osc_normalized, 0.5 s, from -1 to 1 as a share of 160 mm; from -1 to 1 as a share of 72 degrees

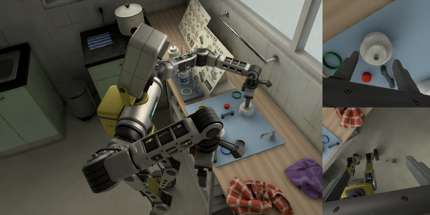R 368 -270 479, 0 0 -100, 0 -100 0, 110. L 518 380 110, 1 0 -100, -15 -99 0, 66. Base. Camera 412 -639 1158, -26 63 -74, 96 26 -12

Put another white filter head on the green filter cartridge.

[0.000, 0.000, 0.000, 0.000, 0.000, 0.000, -1.00, 0.001, 0.002, -0.198, 0.000, 0.000, 0.000, -0.19, 0.000, 0.000, 0.000]
